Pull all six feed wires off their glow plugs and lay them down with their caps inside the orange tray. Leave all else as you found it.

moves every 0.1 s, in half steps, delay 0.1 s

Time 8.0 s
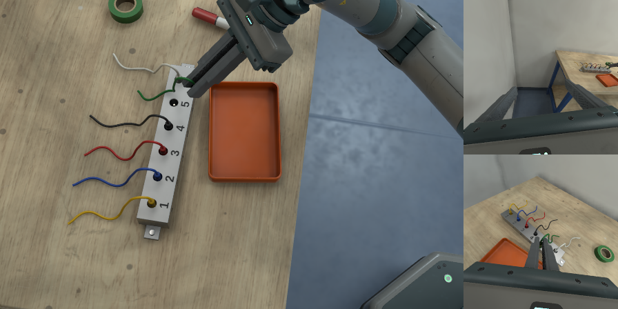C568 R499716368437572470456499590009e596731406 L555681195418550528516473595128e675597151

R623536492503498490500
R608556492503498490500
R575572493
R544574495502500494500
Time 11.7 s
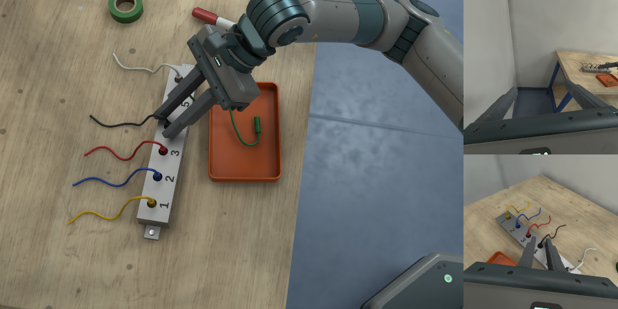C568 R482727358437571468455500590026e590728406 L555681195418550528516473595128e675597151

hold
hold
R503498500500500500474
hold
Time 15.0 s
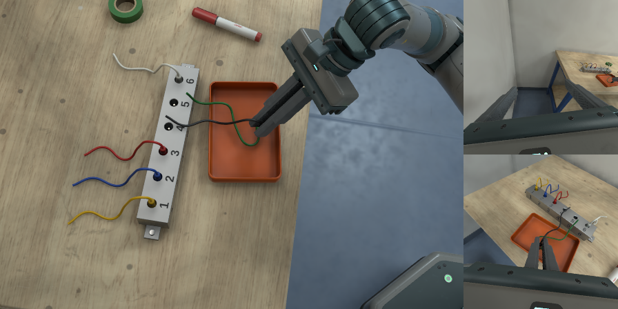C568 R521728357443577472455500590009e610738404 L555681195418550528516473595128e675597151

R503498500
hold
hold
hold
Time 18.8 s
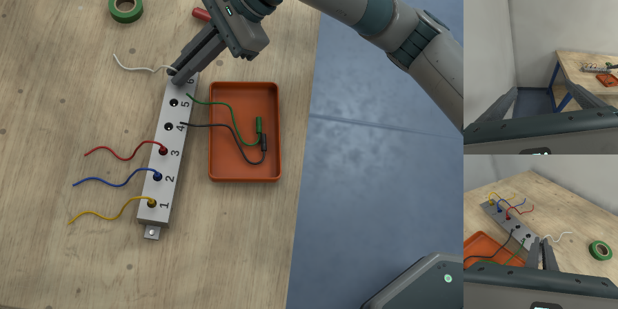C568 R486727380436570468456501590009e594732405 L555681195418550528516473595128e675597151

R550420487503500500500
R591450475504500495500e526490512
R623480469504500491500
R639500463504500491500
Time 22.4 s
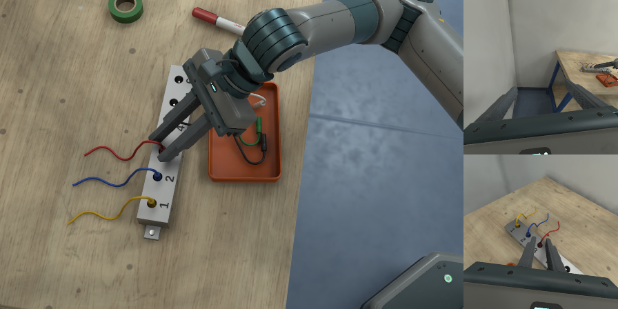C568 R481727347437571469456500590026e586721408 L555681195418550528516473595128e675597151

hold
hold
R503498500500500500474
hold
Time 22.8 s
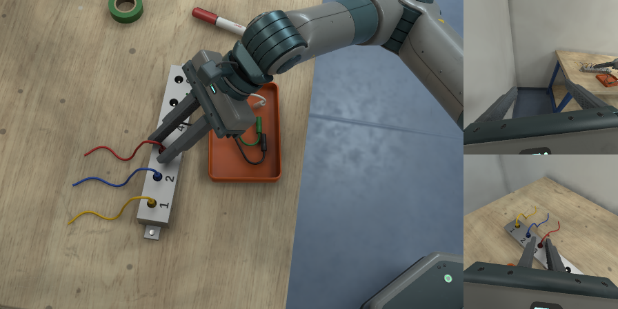C568 R481727347437571469456500590009e586721408 L555681195418550528516473595128e675597151

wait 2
R503496500
R503488500
R503478500
R503458500
R507438500
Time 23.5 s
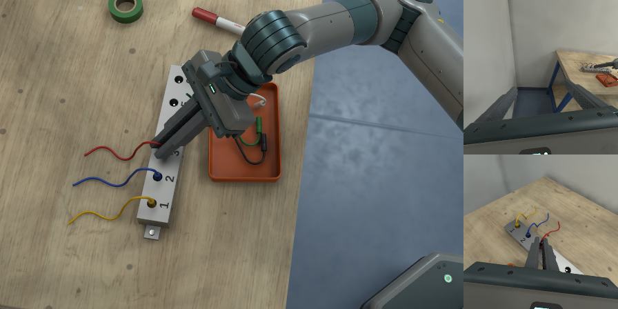C568 R481727347438572469456500590009e584720408 L555681195418550528516473595128e675597151

R531424508500500503500e492480504
R560438517501500498500e511492506
R589462528502500494500e537512507
R609484534503500492500e557526507
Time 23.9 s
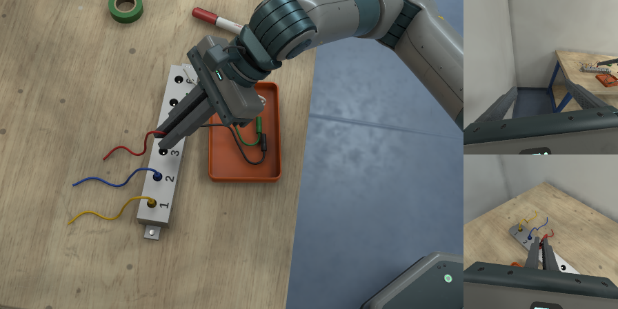C568 R486716348437571469456500590009e585719409 L556681195418550528516473595128e675597151

R623502539504500491500
R627512537504498491500
R620530536504498491500
R606552531504500491500
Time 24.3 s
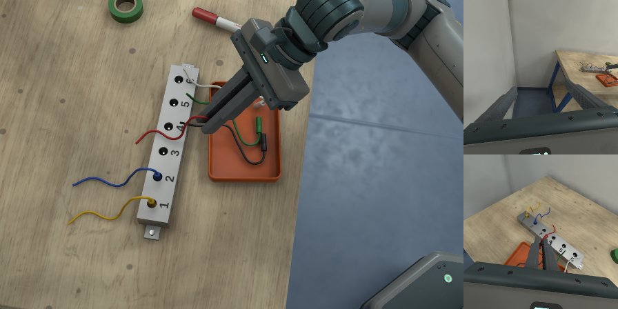C568 R504716354440574471456500590009e597725409 L555681195418550528516473595128e675597151

R575570523503500492500
R546574512
R522556504
hold
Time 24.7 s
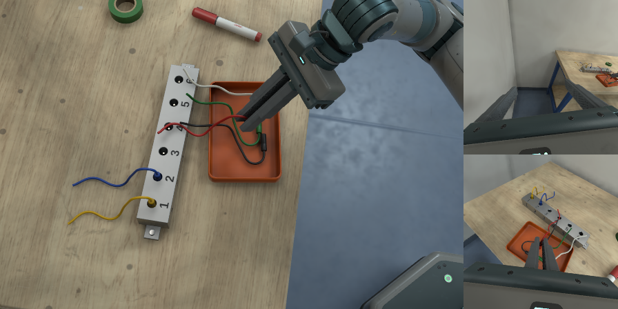C568 R516726358442577472456500590009e609734406 L555681195418550528516473595128e675597151

hold
hold
hold
R503498500500500500517
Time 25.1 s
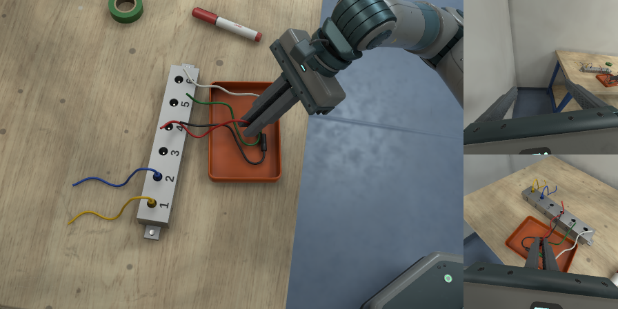C568 R516729358443577472456500590009e610734406 L555681195418550528516473595128e675597151

hold
hold
hold
R506496502
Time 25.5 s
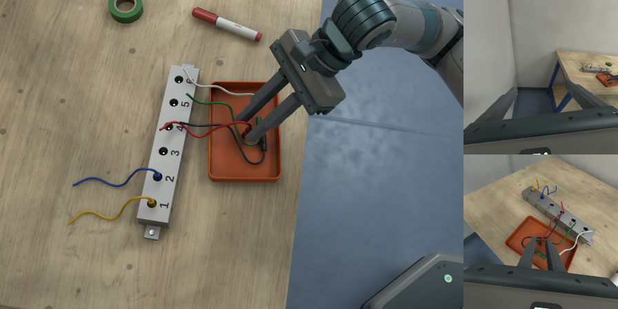C568 R516729358443577472456500590026e610734406 L555681195418550528516473595128e675597151

R524488511e519494504
R540474520
R530444513
R501420496498500503500
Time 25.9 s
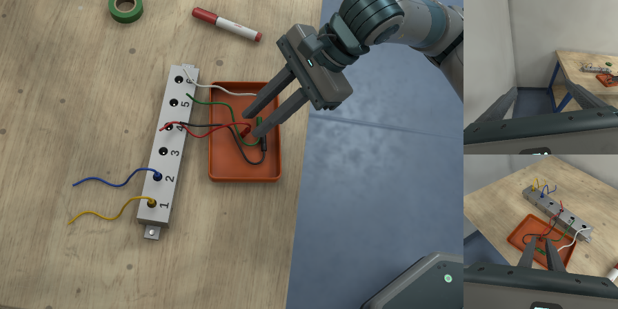C568 R521726360442577472456500590026e613733407 L555681195418550528516473595128e675597151

R455426470499500504500
R420450451498500506500
R399474435498500506500
R390488431497500508500e407454501
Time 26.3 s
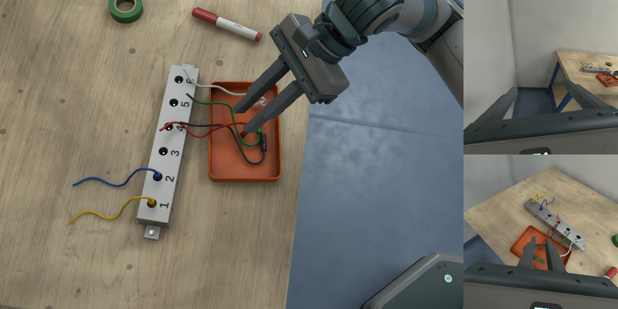C568 R510717354441575471456500590026e599725409 L555681195418550528516473595128e675597151

R386496428496500509500e412454497
R388504430e418454497
R392524435497500508500e430464493
R400544441498500506500e442470492
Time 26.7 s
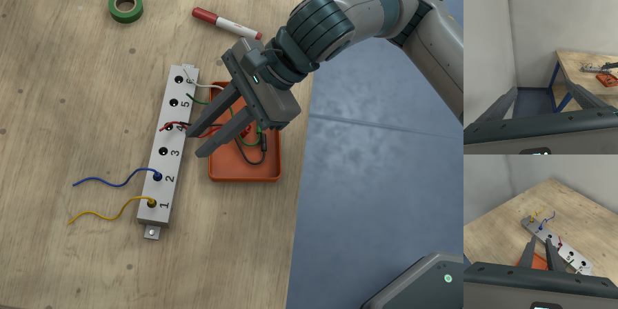C568 R492717342439573469456500590026e585717409 L555681195418550528516473595128e675597151

R417556454
R438554466
R463538480
hold
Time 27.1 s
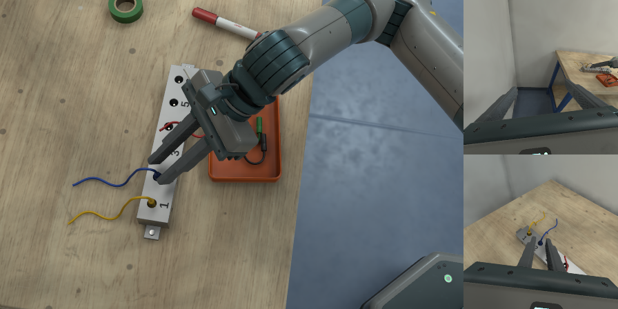C568 R480727336438572469456500590026e579714408 L555681195418550528516473595128e675597151

hold
hold
hold
R503498500499500502474
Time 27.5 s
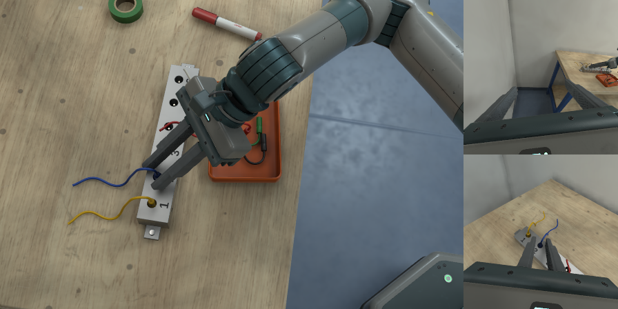C568 R479727336437572469456500590026e579715408 L555681195418550528516473595128e675597151

hold
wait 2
R503496500
R503488500
R503476500
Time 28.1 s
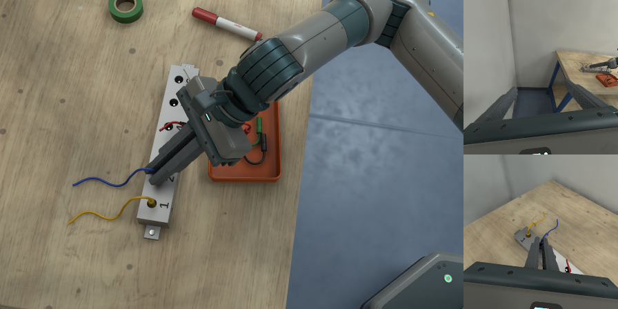C568 R479727336437571469456500590009e579715408 L555681195418550528516473595128e675597151

R503454500
R509430502
R537422510502498501500
R572442523502494497500e521506505
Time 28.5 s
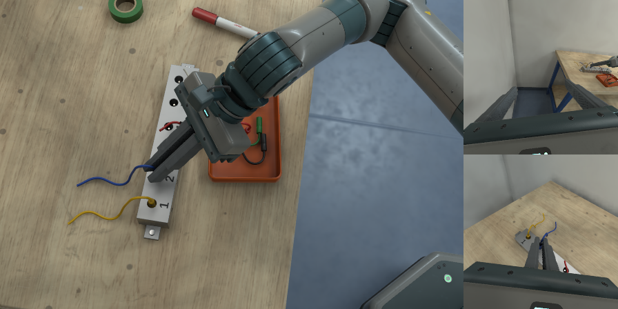C568 R480720336437571469456500590009e577713407 L555681195418550528516473595128e675597151

R603468536505492494500e547524510
R623488542505490494500e568542508
R634502544504490491500e578550508
R637512544504488491500e585552503
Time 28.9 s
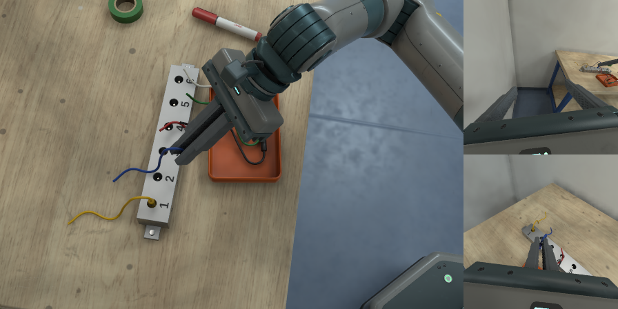C568 R495715341440573468452500588009e586719409 L555681195418550528516473595128e675597151

R631530542506488489500e592552501
R617548537506488489500
R585568526504490491500
R551574515
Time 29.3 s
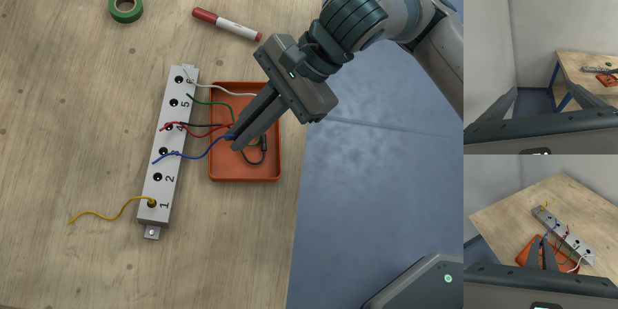C568 R515720348445577466447500585009e601728408 L555681195418550528516473595128e675597151

R525560506
hold
hold
hold
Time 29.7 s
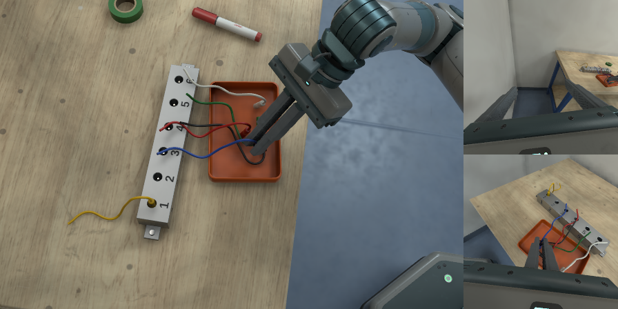C568 R519729349448578465445500584009e607733407 L555681195418550528516473595128e675597151

hold
R503498500500500500517
hold
hold
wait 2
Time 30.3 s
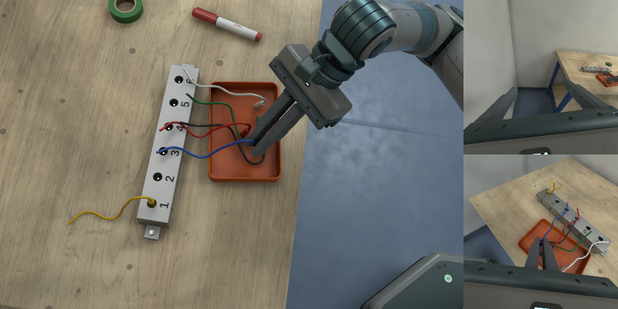C568 R519729349448578466445500584025e607733407 L555681195418550528516473595128e675597151

hold
R506496502
R523488512
R538474523
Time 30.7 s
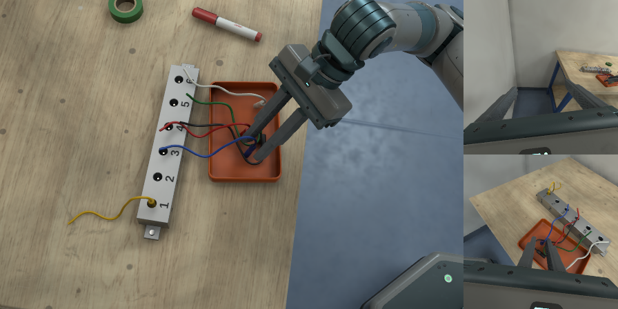C568 R519729349448578465445500584026e608733407 L555681195418550528516473595128e675597151

R525444516500502503500
R494420495499504504500
R447426464498506506500e417436521
R411450442496510505500
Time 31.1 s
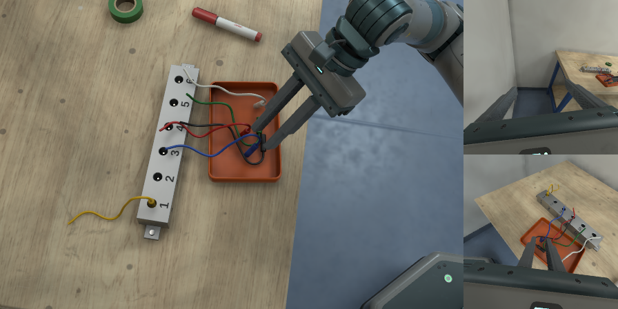C568 R522721351446577466446500584026e603728409 L556681195418550528516473595128e675597151

R389476428495510506500
R383488423496512509500
R379494421494510511500e403444493
R378500422494510511500e407440491
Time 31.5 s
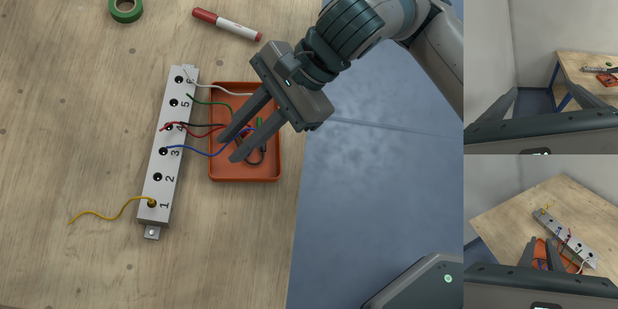C568 R504717340442575468451500587026e587718409 L555681195418550528516473595128e675597151

R382520428496508509500e418442489
R390542434497508508500
R408556447
R430558460
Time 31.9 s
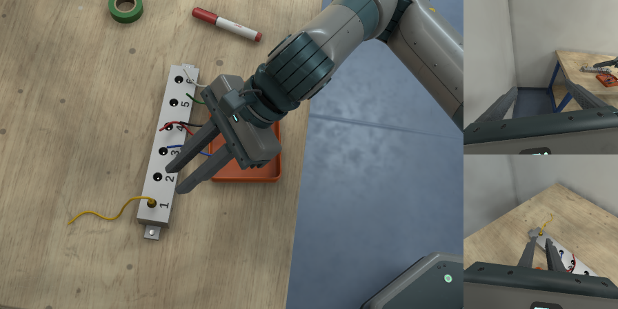C568 R485720328438572469455500589026e574709407 L555681195418550528516473595128e675597151

R457540478
R480522490
hold
hold
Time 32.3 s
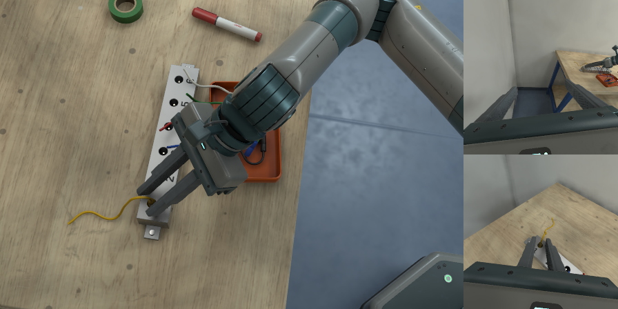C568 R478727324437571469456500590026e571708406 L555681195418550528516473595128e675597151

hold
hold
R503498500500500500474
hold
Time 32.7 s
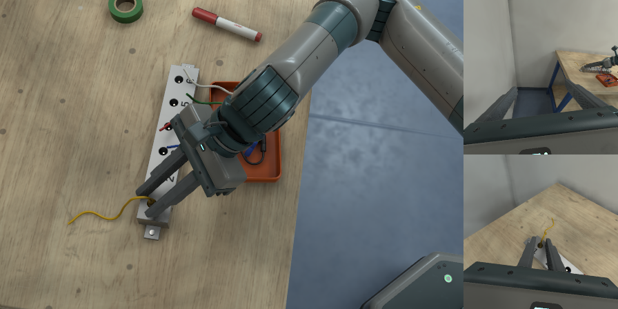C568 R477727324437571469456500590009e571708406 L555681195418550528516473595128e675597151

R503496500
hold
R503492500
R503484500
R503468500
R503446500
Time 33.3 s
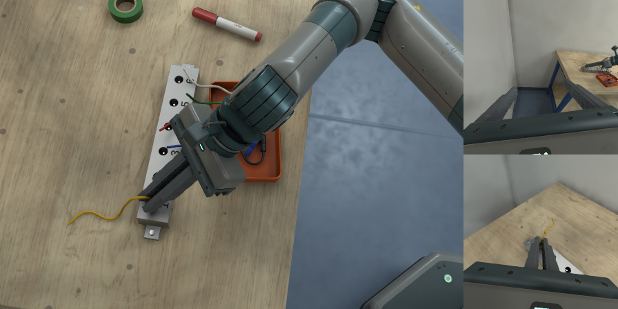C568 R477727324438572469456500590009e571708406 L555681195418550528516473595128e675597151

R517428507
R541426523500500503500e509500504
R566450542502500497500
R590472557
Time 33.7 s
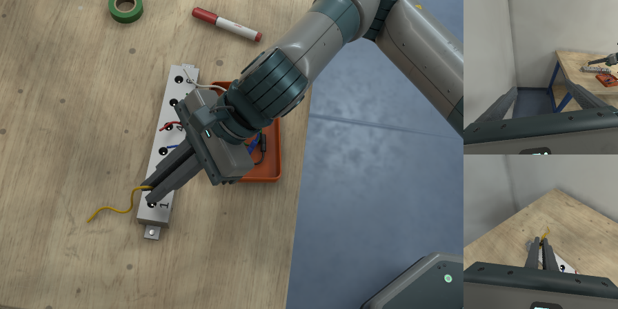C568 R482716327437571469456500590009e572708407 L556681195418550528516473595128e675597151

R604492567503500492500
R612504570503500492500e582562511
R614506572504500491500e584556510
R615508573504500491500e587552507
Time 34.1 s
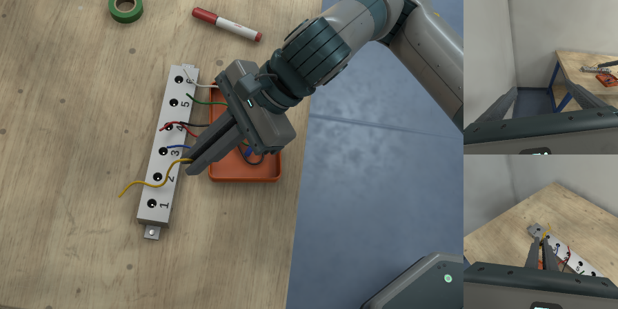C568 R498715338439574470456500590009e584718408 L555681195418550528516473595128e675597151

R610520569504500491500e592556503
R604540564504500491500e598558498
R582560551504500491500
R555574533
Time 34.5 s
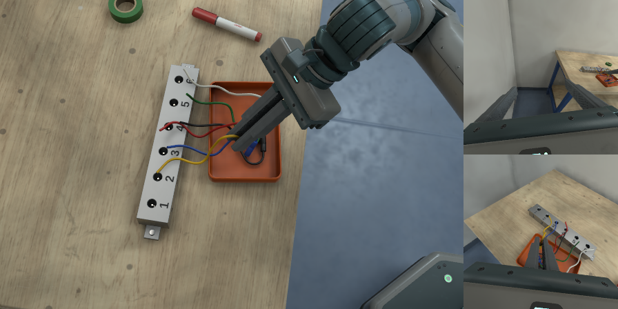C568 R515720349442577472456500590009e599727408 L555681195418550528516473595128e675597151

R528566516
hold
hold
R504506501
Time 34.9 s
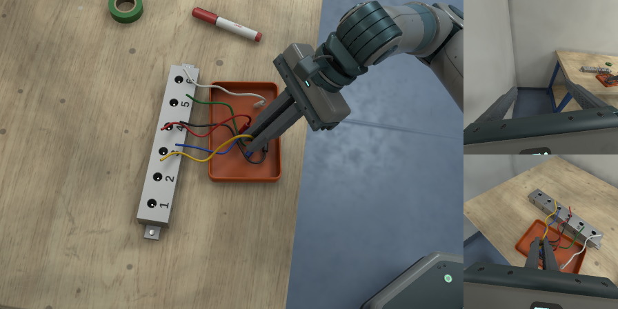C568 R518728351443577472456500590009e607733407 L555681195418550528516473595128e675597151

R503506500
hold
hold
hold
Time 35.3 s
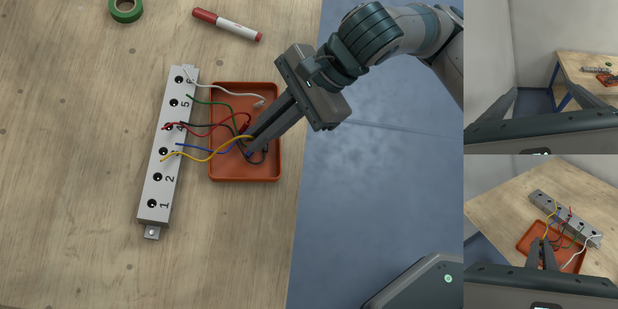C568 R518728351443577472456500590009e607733407 L556681195418550528516473595128e675597151

hold
hold
hold
hold
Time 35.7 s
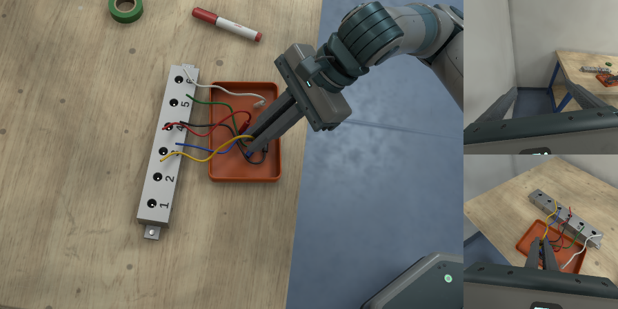C568 R518728351443577472456500590009e607733407 L556681195418550528516473595128e675597151

hold
hold
hold
R502498501500500500500
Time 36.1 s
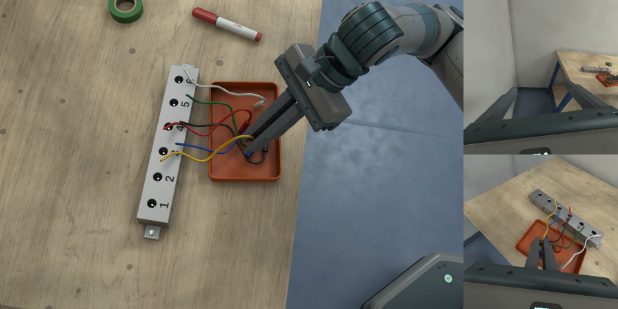C568 R518728351443577472456500590009e607733407 L556681195418550528516473595128e675597151

hold
hold
hold
hold
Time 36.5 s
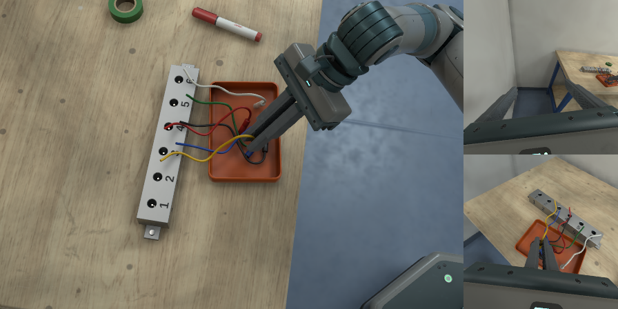C568 R518728351443577472456500590009e607733407 L555681195418550528516473595128e675597151

R503498500
hold
hold
hold
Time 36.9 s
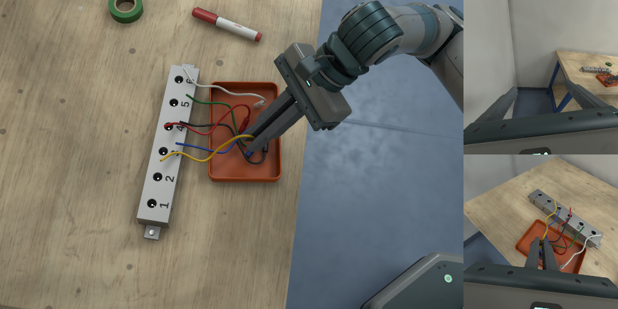C568 R518728351443577472456500590009e607733407 L555681195418550528516473595128e675597151

R503498500500500500531
hold
hold
hold
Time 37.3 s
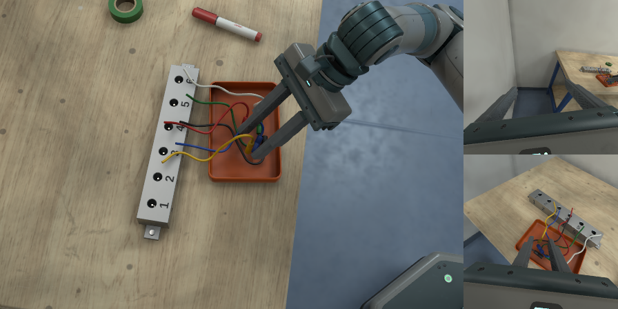C568 R518728351443577472456500590040e607733407 L555681195418550528516473595128e675597151

R504496501
R521492508501500498500
R541486518
R546462522
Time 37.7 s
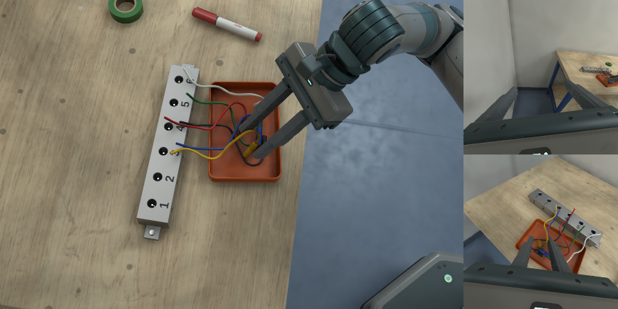C568 R520727352444578472456500590040e608733407 L555681195418550528516473595128e675597151

R537432517
R524406511
R518394506
R515396503
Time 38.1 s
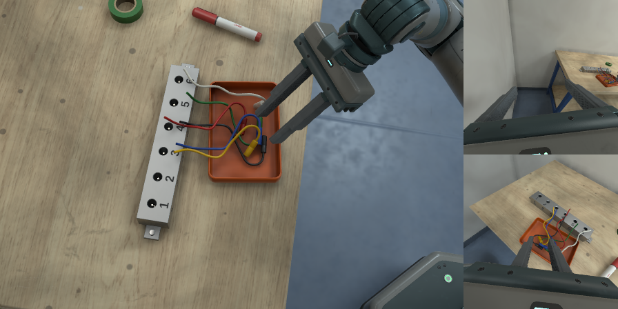C568 R525715354444578472456500590040e604727409 L555681195418550528516473595128e675597151

R513408502e449434519
R509434502
hold
hold
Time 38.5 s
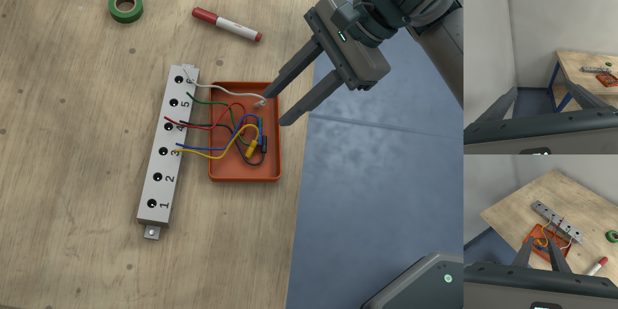C568 R527703355444578472456500590040e598718412 L555681195418550528516473595128e675597151

hold
hold
hold
hold
